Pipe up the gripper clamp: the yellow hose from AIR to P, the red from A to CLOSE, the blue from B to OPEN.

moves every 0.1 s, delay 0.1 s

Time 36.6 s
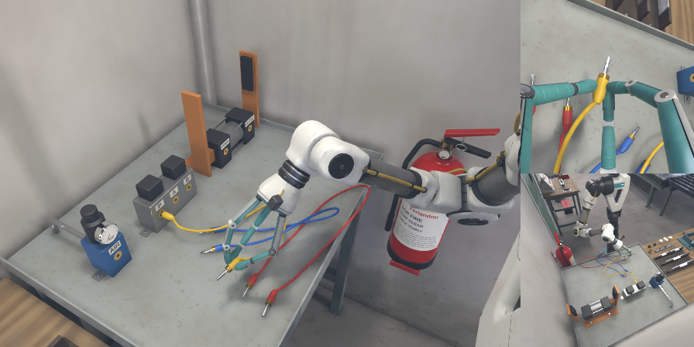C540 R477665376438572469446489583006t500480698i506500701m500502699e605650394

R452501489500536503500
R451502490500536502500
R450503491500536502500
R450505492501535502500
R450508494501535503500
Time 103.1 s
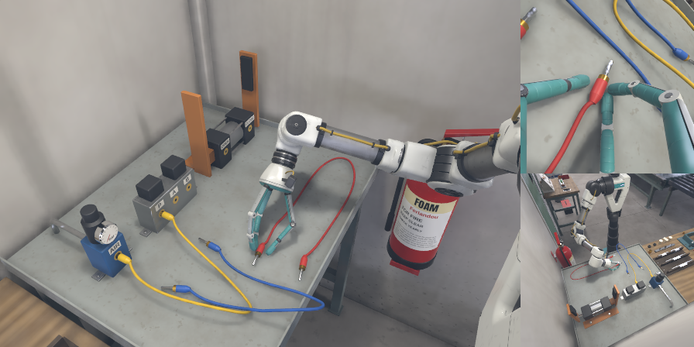C540 R492686402467568435407489535017t500469700i506504700m495503699e600638412

hold
hold
hold
hold
hold
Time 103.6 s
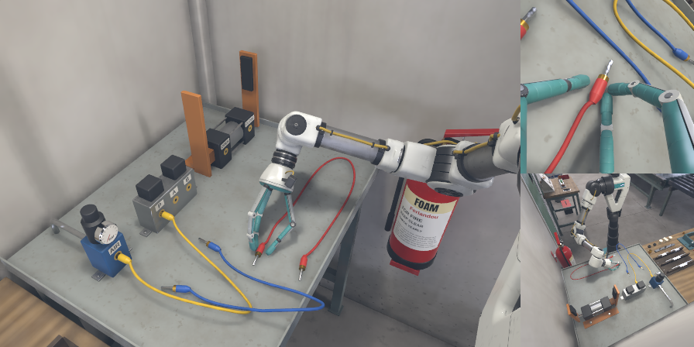C540 R492686402467568435407489535017t500469700i506504700m494502699e600638412

hold
hold
R501500499t500505500i496497500m503499501
R501501499
Rt500505500i496498499
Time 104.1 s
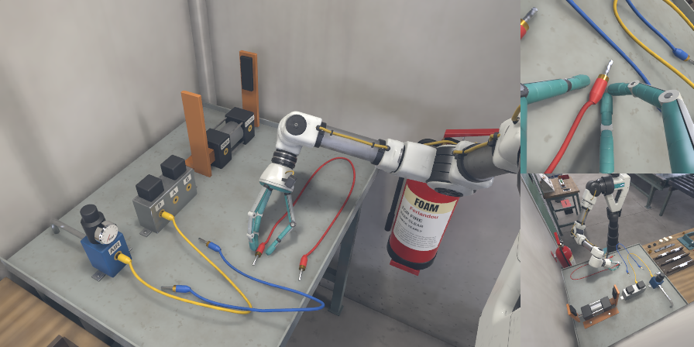C540 R493687402467568435407489535013t500472700i506503701m495502699e601638412

R501501499t500505500
Rt500505500
Rt500501500i495498498m503499499
Rt500511496i481490491m516491492
Rt500522492i468483483m529483484
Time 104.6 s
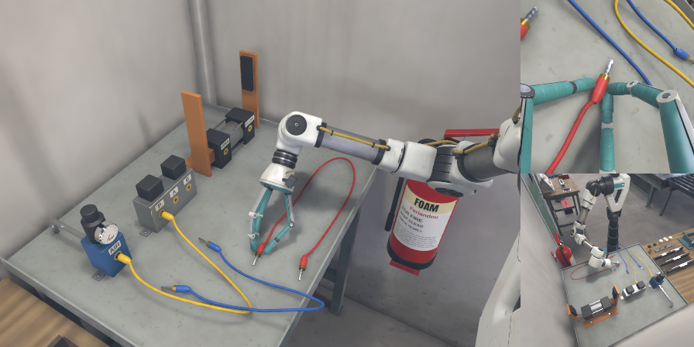C540 R493687402467568435407489535010t500476700i506502701m496502700e601638412

Rt500530489i460479476m537479477
Rt500528490i461479476
Rt500527490
hold
hold
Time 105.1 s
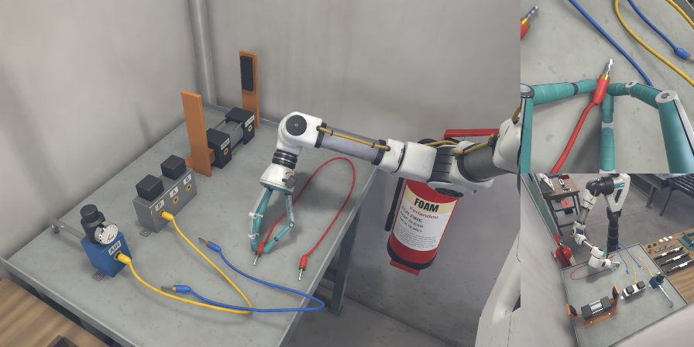C540 R493687402467568435407489535006t500479698i504501700m498502699e601638412

hold
hold
R500493499
R501485500
R502471503501502500500t500523492i465481479m532481480
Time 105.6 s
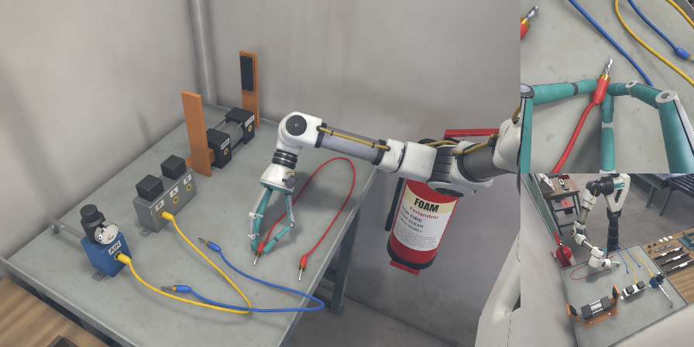C540 R493686402467568435407489535006t500479698i504501700m498502699e601638412

R504459508500504500500t500518495i471485485m526484486
R509452521500512500500
R515452534500519500500e532488508
R521461549500527500500e542489503
R525471558500531501500
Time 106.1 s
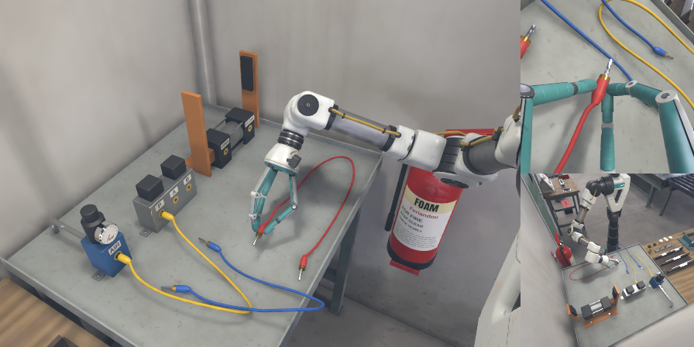C540 R495671410459569440413488547007t500479698i505501700m497502699e610634415

R527481565499534501500
R527488568500534501500
R527492569500535500500
R526494569500535500500
R526496569500535500500e522504484
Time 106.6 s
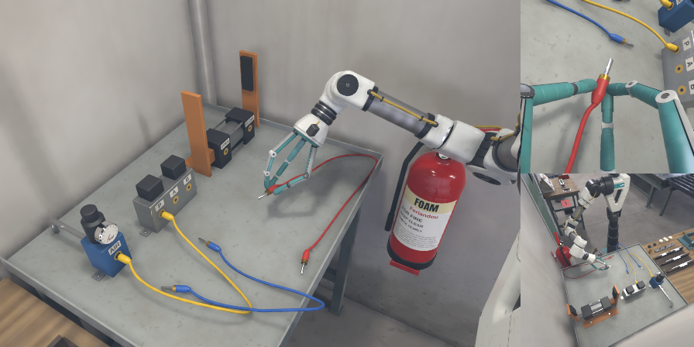C540 R503665438436568465443488581007t500479698i505501700m497502699e626631412

R525498568500535500500
R524500568500536500500i471485484
R523501568501536500500
R521502569501536500500t500520493i469484483m528483484
R518502570501536500500t500523492i466482480m531481481
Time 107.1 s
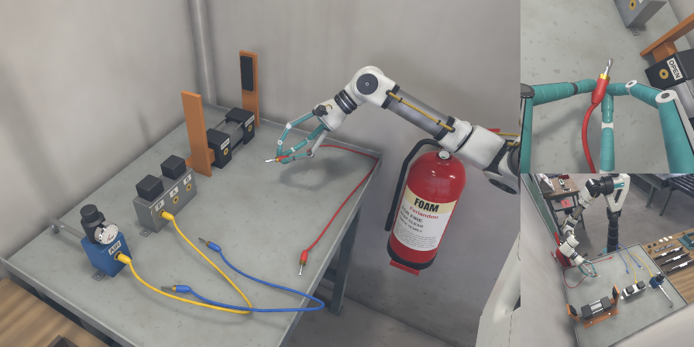C540 R512665468427568498487489599007t500479698i505501700m498502699e630634407

R513505570501536500500t500520493i469484483m528483484
R506509568501535500500t500523492i466482480m531482481
R492517559501534500500t500526491i463480478m535480479
R478524549501533500500t500527490i461479476m536479477
R467525536501527500500
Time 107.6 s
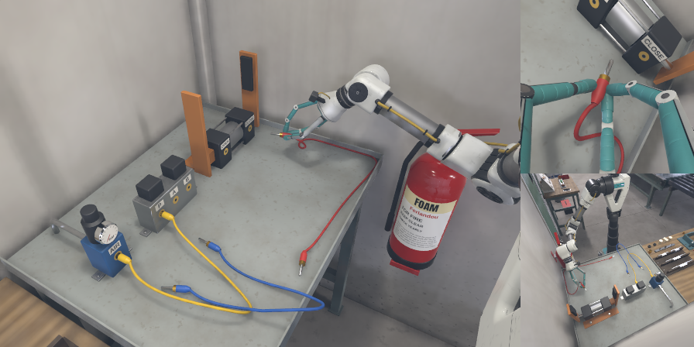C540 R516668496433568529530489595006t500479698i504501700m497502699e622638406

R463522526501521500500
R468514517
R476508511
R486502506
R494500502501501500500
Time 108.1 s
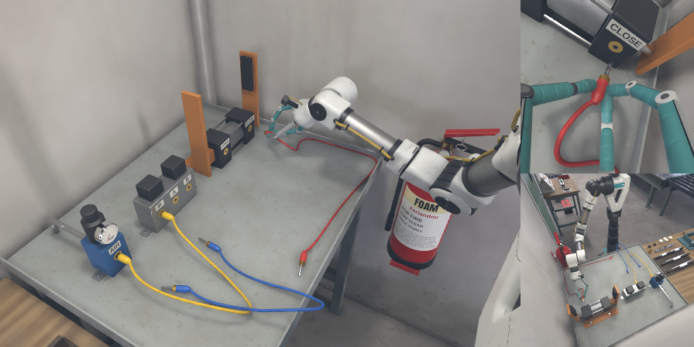C540 R504676508443568545554489584006t500479698i504501700m497501699e602644404

hold
hold
hold
hold
hold
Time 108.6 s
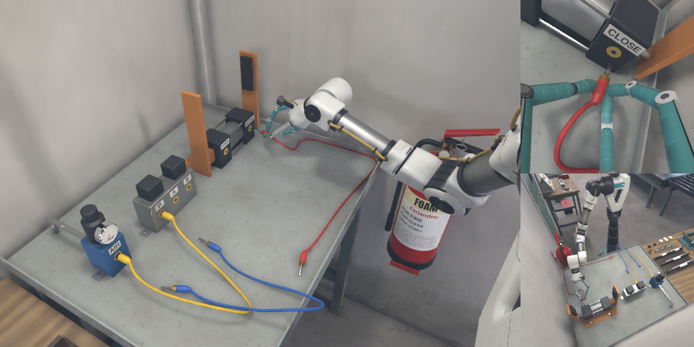C540 R502677509443568546555489583006t500479698i504501700m497501699e600644404

hold
hold
R501498499
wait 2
R501498499502498503500
R501499499504496505500
R502499499505494507500
R502499499505494507500
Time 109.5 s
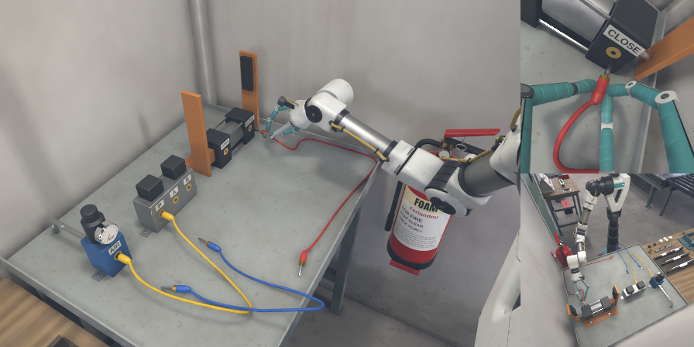C540 R502677509441566547554489584006t500479698i504501700m497501699e601644404

R502499499503496506500
hold
hold
hold
hold
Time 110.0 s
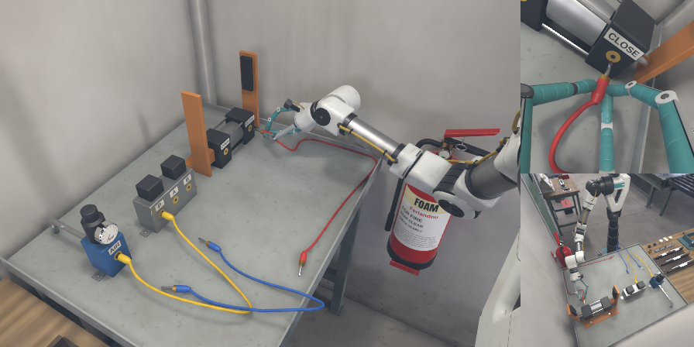C540 R502676509434560546550489586006t500479698i504501700m497501699e604645403

hold
hold
R498498499500500498500
R496497500499500497500
R494497501498500496500
R494497502498500496500
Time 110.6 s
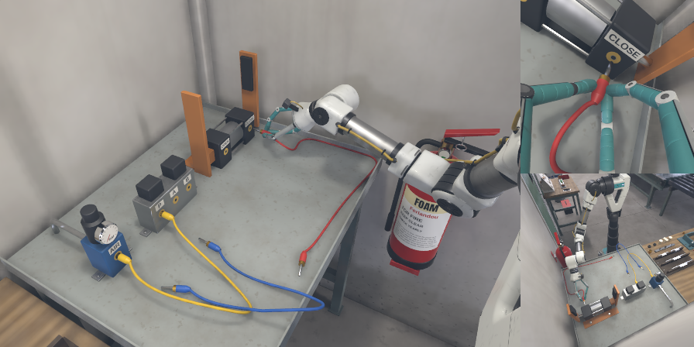C540 R501676510435561546550489586006t500479698i504501700m497501699e604645403

R494497502
R494497502
R494498502
R495498502
hold
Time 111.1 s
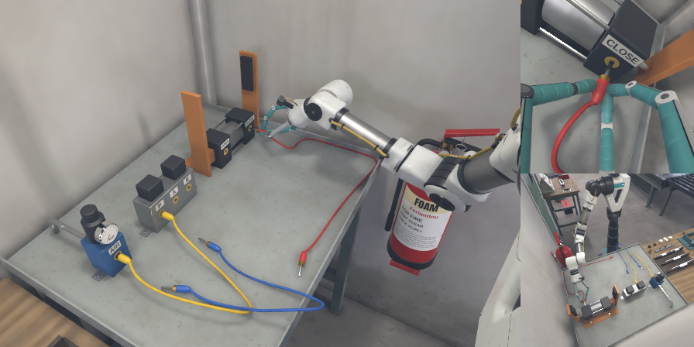C540 R499676511437564545550489586006t500479698i504501700m497501699e600643406

R498498500
hold
hold
hold
hold
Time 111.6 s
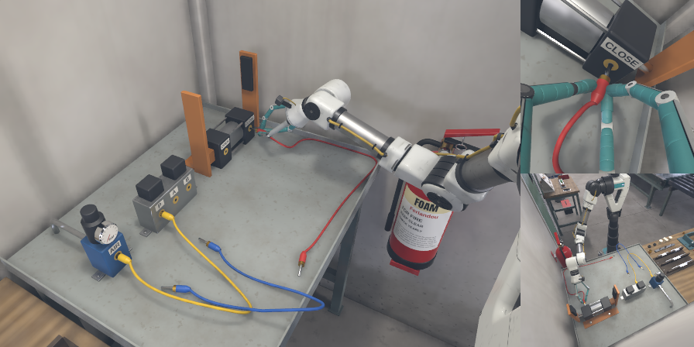C540 R498676511437564545550489586006t500479698i504501700m497501699e599643406

R498498500
R495498501t500537484i451472464m548473465
R493498503t500540482i449471461m550471462
R493498503i448470460m551471461
R493498503
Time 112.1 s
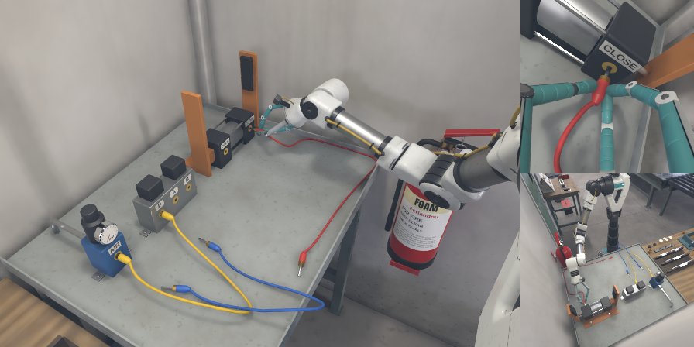C540 R497676512437564545550489586005t500480697i503502700m497502699e597642407

R492498503
R492498503500500501500
R493499503498500502500
R495498502495500503500
R495499504492500505500
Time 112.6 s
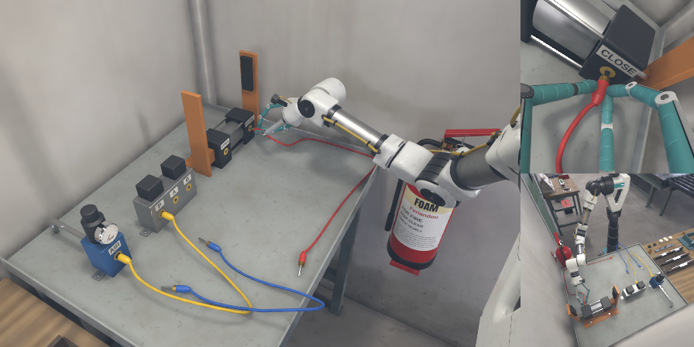C540 R495676513437564543550491586005t500480697i503502700m497502699e595641408

R494499505489500507500
R494499505487500509500
R493500506485500510500
R493500506485500510500
R491500506487500509500
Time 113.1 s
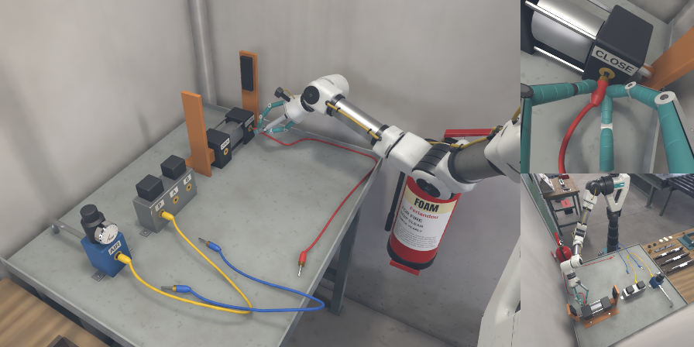C540 R495677514430564532550512586005t500480697i502502699m496501699e593637412

R490499506489500507500
R489499506
R490498504
R491498503
hold
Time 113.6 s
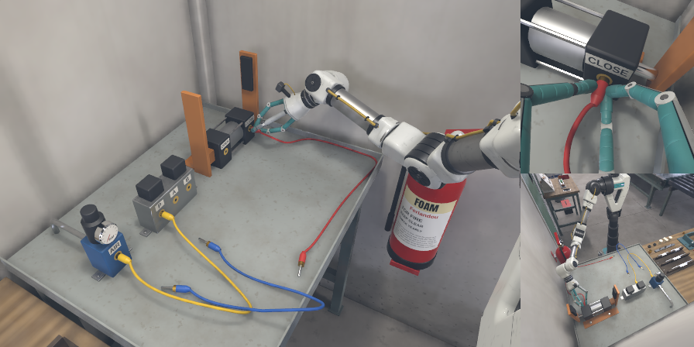C540 R492677515427563525548523584005t500480697i502502699m496501699e590634416

hold
hold
hold
R497498500
R501499499
R502499498
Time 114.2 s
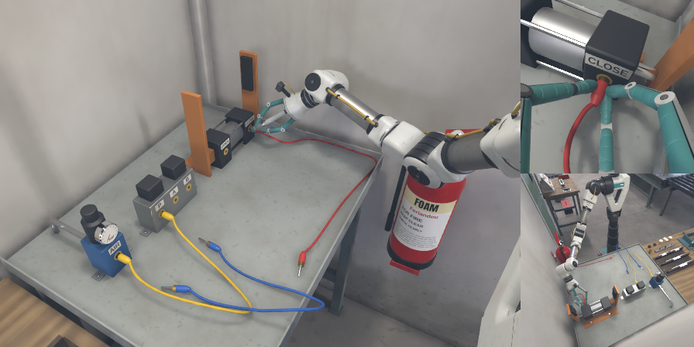C540 R492677515427563525548523584005t500480697i502502699m496501699e590634416

R503499498
hold
R502499498500500501500
hold
hold
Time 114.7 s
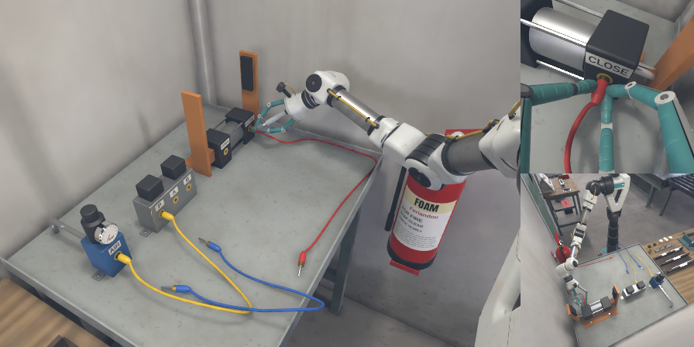C540 R493677515426563525549523584005t500480697i502502700m496501699e591635415

hold
Rt500509496i476486486m524487487
Rt500486500i503502500m498502500
Rt500484500
Rt500483500
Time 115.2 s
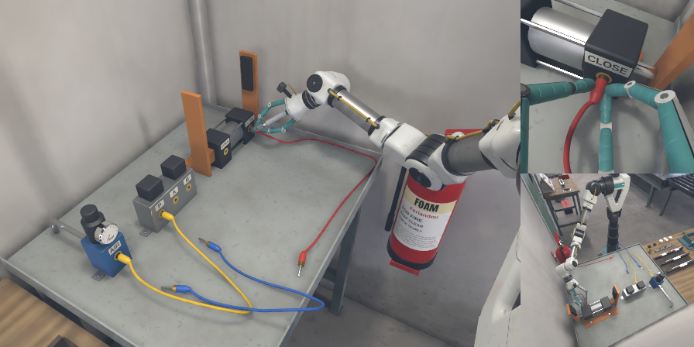C540 R493678515426562525549524584012t500472696i505501700m495501699e591635415

Rt500497501
Rt500505502
Rt500508502
hold
hold
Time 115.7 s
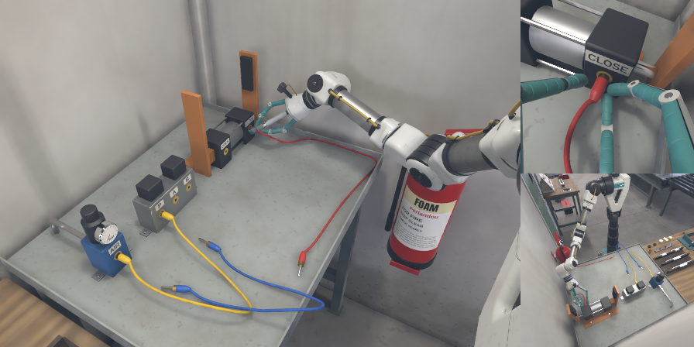C540 R493678515426562525548524584017t500468699i506503700m494503699e591635415

Rt500500501
hold
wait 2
R505492497
R510486494
R518477486
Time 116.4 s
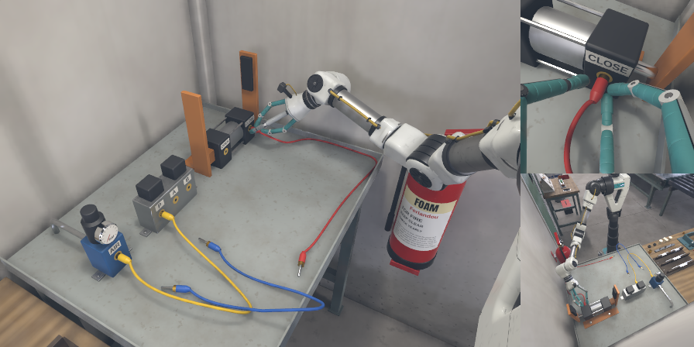C540 R494677515426562525548524584017t500469700i506503700m494503699e593635415

R524473476
R525474463500499500500
R524478453501496499500
R521484446502488499500
R518487443503480498500
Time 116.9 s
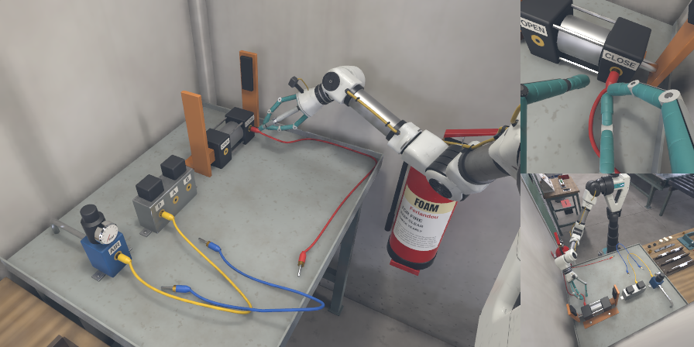C540 R502669505426562525548523585017t500469700i506503700m494503699e603640409

R517490443504472497500
R515492443505467497500
R514494443506465498500
R513494442506464498500
R512494442506463499500
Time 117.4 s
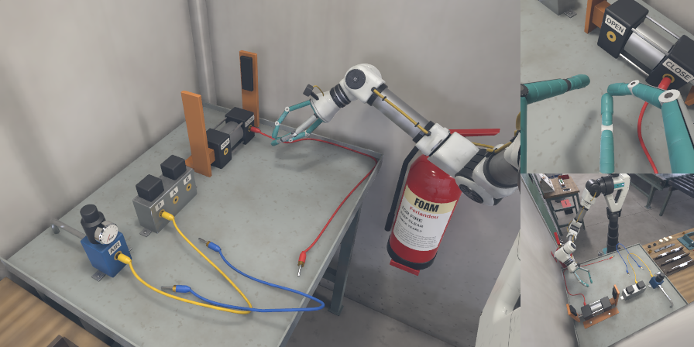C540 R509665480424564500513515598017t500469700i506503700m494503699e620638407

R511495441506463499500
R511496442506463500500
R510496441506463501500
R510496441506463502500
R510496441506463502500
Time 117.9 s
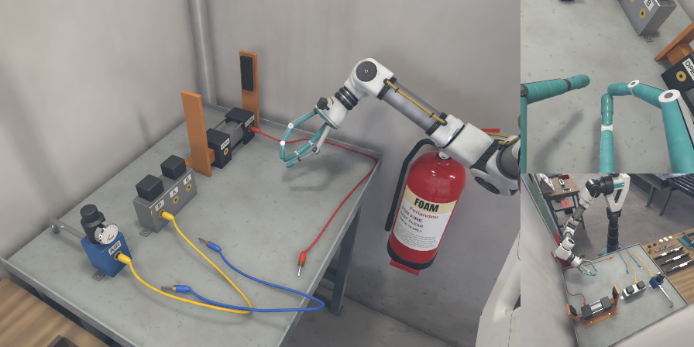C540 R513664457430566473469507595017t500469700i506503700m494503699e625634410

R509498441505464502500
R509498441505464503500
R508499441505464504500
R508500440505464504500
R507503441505464505500e495492511
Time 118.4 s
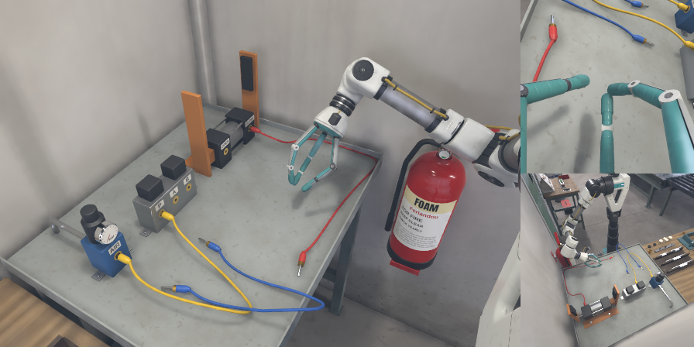C540 R518664430450568445424497565017t500469700i506503700m494503699e625631412

R506507443504465505500e495488514
R503514451503467505500
R501520460502472504500e486494511
R498520473501480503500e488495510
R498517483501488502500e494493509
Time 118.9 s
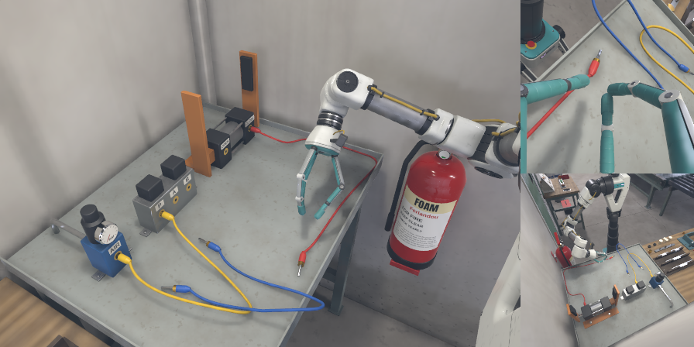C540 R521669409474568432404489526017t500469700i506503700m494503699e621629417

R499511491
hold
hold
hold
hold
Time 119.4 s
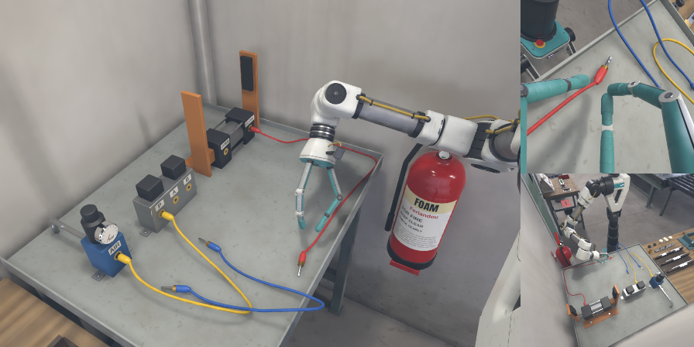C540 R521673407478568430403488519017t500469700i506503700m494503699e621627418

hold
R499502494
R497506488501501500500
R495511481502502499500
R493514476503503499500
R492516474503504499500
R492518475503504499500
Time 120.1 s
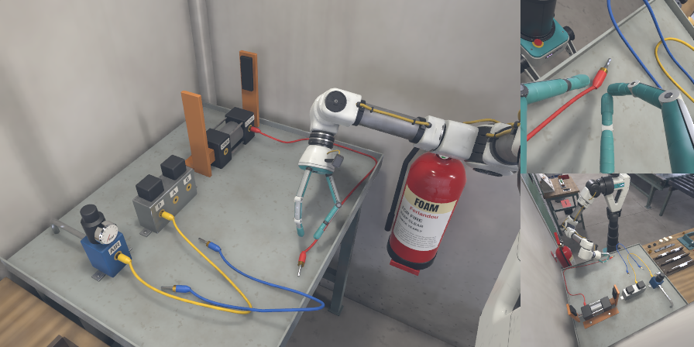C540 R519677401477570432403488520017t500469700i506503700m494503699e622630415

R494519479503503499500
R495520484502503499500
R497517489
R499514493501501500500
hold
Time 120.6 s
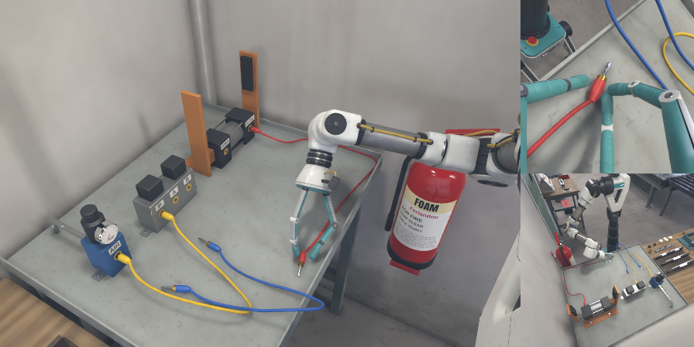C540 R517685395476572435404489524017t500469700i506503700m494503699e622634412

hold
hold
hold
hold
R500499499t500503500i497498500m502499500
Rt500506500i496498500m504498500
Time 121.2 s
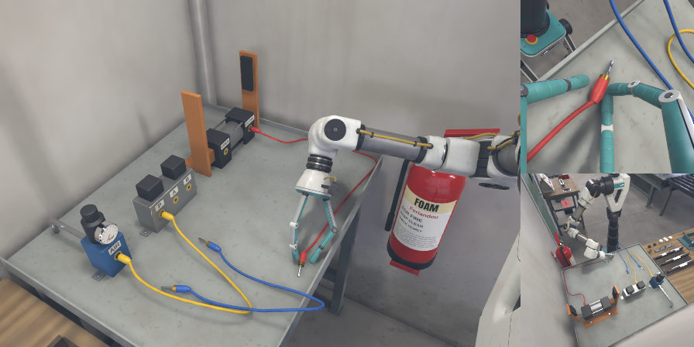C540 R517686395475572435404488524017t500469700i506503700m494503699e622634411

R499499499t500506500
Rt500506500
Rt500506500i497499499
Rt500502499i495498498
Rt500512496i482490492m517491492
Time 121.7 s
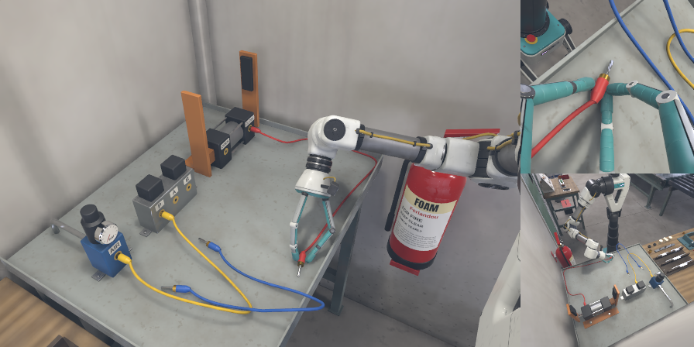C540 R517686395475572435404488524010t500477700i505503701m495503700e622634411

Rt500523491i469483482m530483483
Rt500530488i461478475m538479476
hold
Rt500527490i463478476
hold
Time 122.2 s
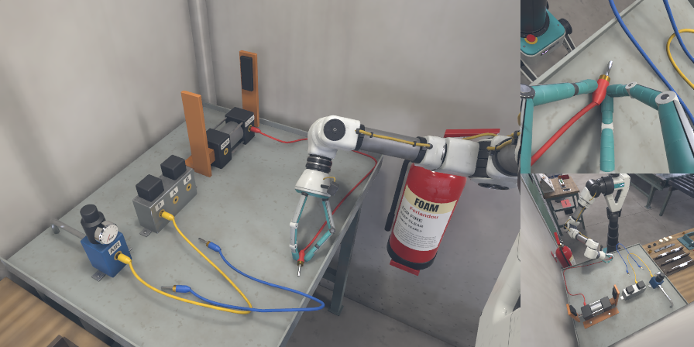C540 R517686395475572435404488524006t500480698i503502700m496502700e622634411

hold
R500495499
R500490499
R499481500500502500500
R498472500500504500500
R497463501499512500500
